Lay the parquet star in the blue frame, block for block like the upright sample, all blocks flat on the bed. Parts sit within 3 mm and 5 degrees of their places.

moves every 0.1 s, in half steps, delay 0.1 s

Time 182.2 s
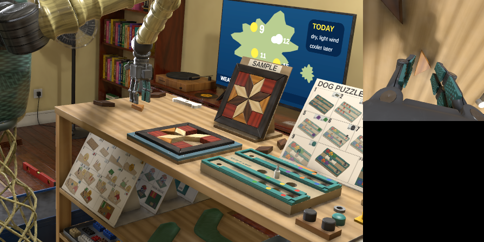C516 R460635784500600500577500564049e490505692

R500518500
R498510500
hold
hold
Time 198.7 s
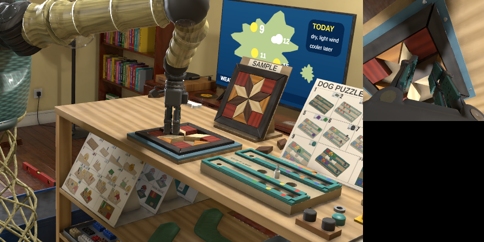C516 R497634685500600500509500600037e501519579

R500500502500502500511
hold
hold
R498498500
R498490500
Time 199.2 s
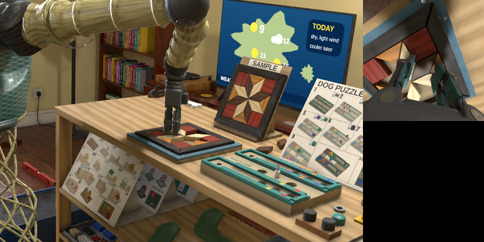C516 R497634685500600500510500600048e501519579

R498480504
R495472524500498500505
R492470556500496500500e514462561
R489476586500494500500e522454599
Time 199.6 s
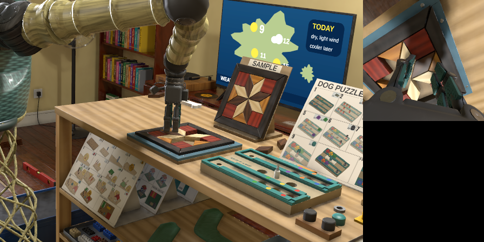C516 R496630687500600500509500600053e501517580

R486486604500494500500e523454621
R484494609500494500500e521462631
R484498609500494500500e515472629
R486498612502494500500e509480624
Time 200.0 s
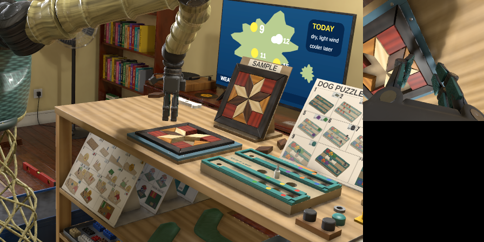C516 R494627707500600499505501600053e506507605

R486498612502494500500e503484618
R486498612502494500500e499490614
R486500610502494500500e498502606
R486498612502494500500e494504606
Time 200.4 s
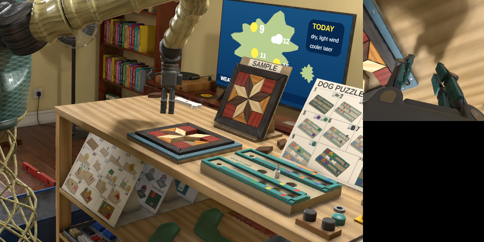C516 R491627728500600499501501600053e507503632

R486500610502494500500e490508604
R486498612502494498500e486508600
R486498612502494498500e482512597
R486498610502494500500e480516595
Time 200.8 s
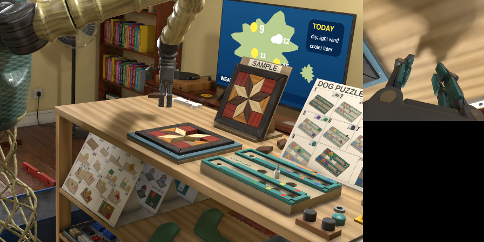C516 R488627752500600499496501600053e504505655

R486500610502492500500e476516591
R488500610e474522591
R488500610502494498500e472526589
R488498610502492498500e468528589
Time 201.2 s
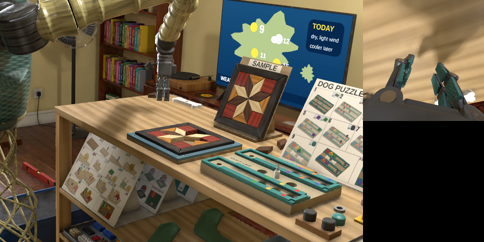C516 R484627779500600499491501600053e499509676

R486498612502494500500e464532589
R488500612502494500500e458532590
R488498610502494498500e457534586
R488498610502494498500e453540586
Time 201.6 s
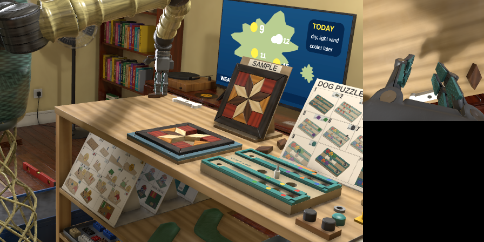C516 R481627800499600499487501599053e491516696

R488498610502494498500e447542586
R488500608502494498500e441544586
R488502604502494498500e439550582
R490504594502494498500
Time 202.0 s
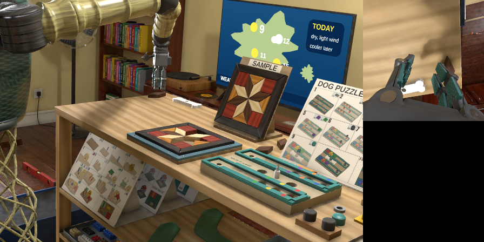C516 R478627823499600499482501598053e480525715

R493508580502496498500
R496514560
R499520534502498498500
R501518514
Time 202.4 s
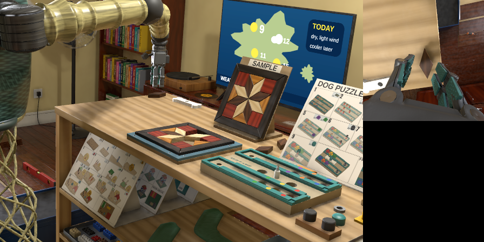C516 R475629844499600499478500598053e466536729

hold
hold
hold
hold
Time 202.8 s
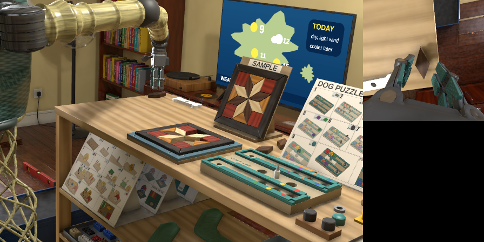C516 R475631845500600500477500597053e465538731

hold
hold
R502500500
R502500500
hold
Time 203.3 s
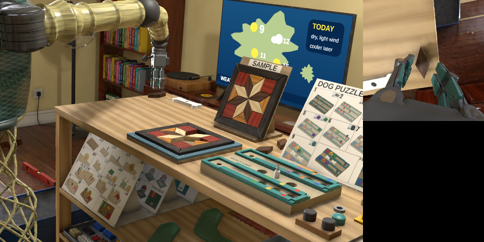C516 R475631846500600500477500597053e465538731

hold
R500506498
R500516498
R500526498
R500530498
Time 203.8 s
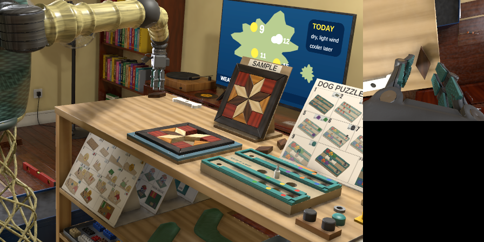C516 R476633845500600500477500597053e465539731

R500528498
R500520500
R500510500
hold
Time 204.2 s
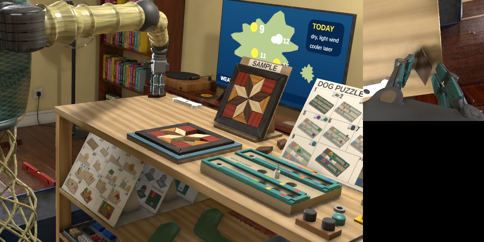C516 R476638845500600500477500597053e464543731

hold
R500498500500500500460
R500500500500500500460
R500500500500500500460
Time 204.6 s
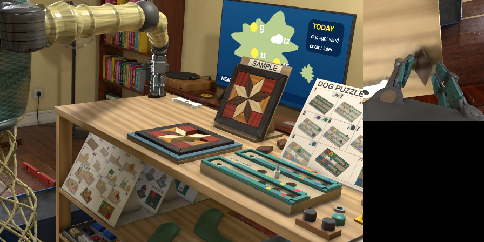C516 R476639845500600500477500597053e464543731

R500500500500500500460
R500498500
R500486500
R500470496
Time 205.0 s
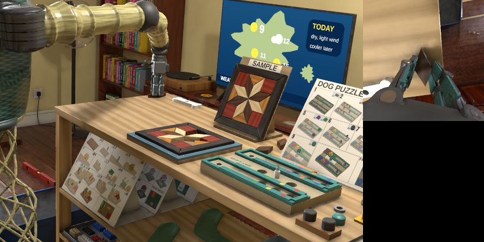C516 R476639845500600500477500597037e464543731

R503446482500502500500e523458479
R507432464500506500500e539444464
R517438437500512500500e556432440
R522458411498516500500e565430423
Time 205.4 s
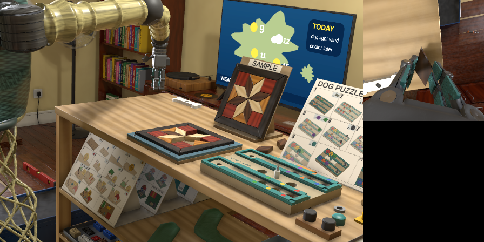C516 R477629841501600500479500598037e469534727

R526478397498518502500e568438413
R526492393498520502500e564450410
R526498391498520502500
R526500391498520502500
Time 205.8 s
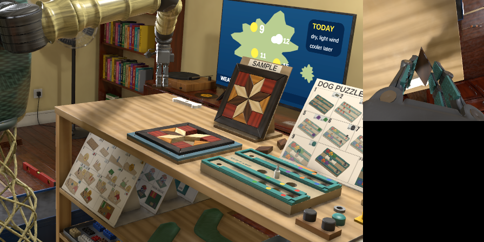C516 R482623821501600501493499600037e483520709

R526500391500520502500e548462412
R526500391498520502500e544470412
R528500391498520502500e540472410
R528500393498520502500e536472409
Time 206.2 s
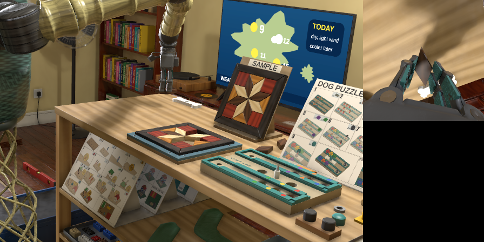C516 R487623800501600501505499600037e494512690

R526500391498520500500e532474409
R526500391498520500500
R526500393500520500500
R526500393498520502500e522484407
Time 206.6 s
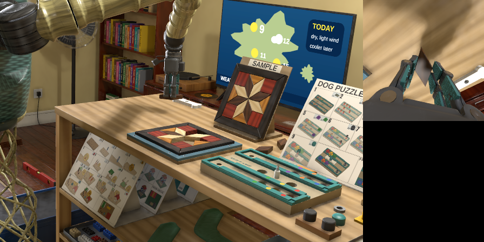C516 R494623774501600501522499597037e500506670

R526500393498520502500e520488405
R526500393498520500500e516488403
R526500391498520500500e512490400
R526500391498520500500e508494398
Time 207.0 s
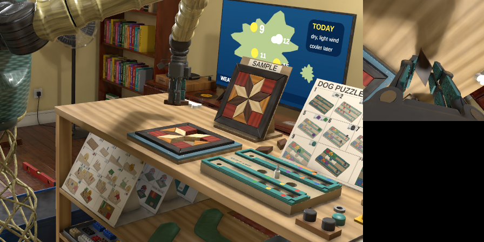C516 R500623751500600501537499593037e505502648

R526498393498520500500e504496398
R526500393498520500500e502502394
R526500395498520500500
R526500393498520500500
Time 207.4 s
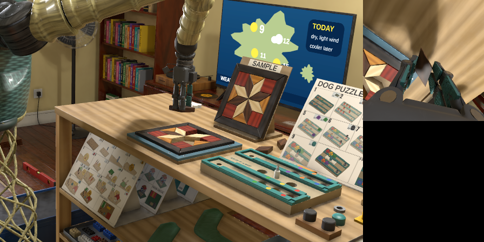C516 R506623728500600501550499587037e506502625

R526498393498520500500e491516386
R526500393498520500500e489528381
R528500393498520500500
R528500393498518500500
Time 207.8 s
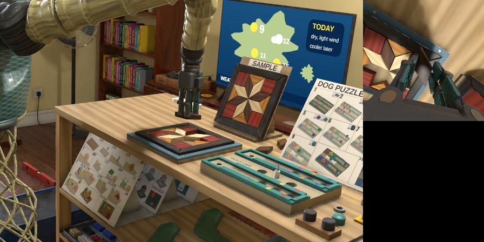C516 R511623705500600501562499578037e504505600

R526502399498518500500e473544383
R522504405498518500500e470556389
R519512419498516500500e474558409
R517518435498512500500
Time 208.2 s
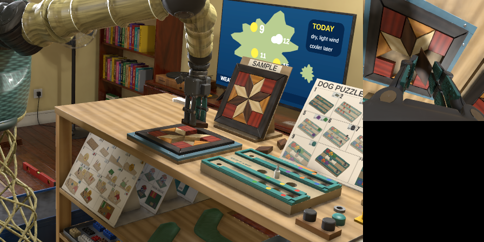C516 R517624683500600501573499569037e498516575

R512522460
R505522482498504498500
R502514494
hold
